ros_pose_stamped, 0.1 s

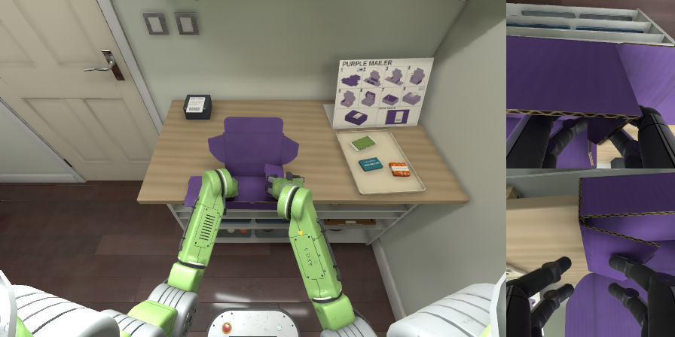R 535 -106 112, 71 -3 -70, 4 100 0, 42, tips 18 -29 147, 18 29 146, -18 29 146, -18 -29 147. L 560 99 25, 48 0 -88, -2 100 -1, 0, tips 18 8 145, 18 -5 145, -18 -6 146, -18 8 147. Base. Head 0 53. Camera 104 -1 759, 60 0 -80, 0 -100 0
right_pose: {position: {x: 0.5349, y: -0.1061, z: 0.1116}, orientation: {x: 0.020, y: 0.923, z: -0.006, w: 0.385}}
right_gripper: {position: 0.0423}
right_thumb: {thumb_x: 0.0185, thumb_y: -0.0294, thumb_z: 0.1466}
right_index: {index_x: 0.0184, index_y: 0.0289, index_z: 0.1464}
right_middle: {middle_x: -0.0184, middle_y: 0.0292, middle_z: 0.1464}
right_ring: {ring_x: -0.0184, ring_y: -0.0291, ring_z: 0.1467}
left_pose: {position: {x: 0.5599, y: 0.0991, z: 0.0249}, orientation: {x: -0.011, y: 0.968, z: -0.001, w: 0.249}}
left_gripper: {position: 0.0000}
left_thumb: {thumb_x: 0.0180, thumb_y: 0.0082, thumb_z: 0.1446}
left_index: {index_x: 0.0184, index_y: -0.0051, index_z: 0.1446}
left_middle: {middle_x: -0.0184, middle_y: -0.0057, middle_z: 0.1459}
left_ring: {ring_x: -0.0184, ring_y: 0.0082, ring_z: 0.1466}
base: {forward: 0.0000, left: 0.0000, turn_left: 0.000}
head: {pan: 0.001, tilt: 0.923}

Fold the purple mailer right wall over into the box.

right_pose: {position: {x: 0.5356, y: -0.1057, z: 0.1102}, orientation: {x: 0.019, y: 0.923, z: -0.006, w: 0.384}}
right_gripper: {position: 0.0502}
right_thumb: {thumb_x: 0.0185, thumb_y: -0.0285, thumb_z: 0.1459}
right_index: {index_x: 0.0184, index_y: 0.0368, index_z: 0.1474}
right_middle: {middle_x: -0.0184, middle_y: 0.0293, middle_z: 0.1463}
right_ring: {ring_x: -0.0184, ring_y: -0.0291, ring_z: 0.1464}
left_pose: {position: {x: 0.5569, y: 0.0993, z: 0.0138}, orientation: {x: -0.010, y: 0.968, z: -0.003, w: 0.249}}
left_gripper: {position: 0.0003}
left_thumb: {thumb_x: 0.0185, thumb_y: -0.0031, thumb_z: 0.1397}
left_index: {index_x: 0.0184, index_y: 0.0124, index_z: 0.1363}
left_middle: {middle_x: -0.0184, middle_y: 0.0119, middle_z: 0.1365}
left_ring: {ring_x: -0.0184, ring_y: -0.0120, ring_z: 0.1360}
base: {forward: 0.0000, left: 0.0001, turn_left: 0.000}
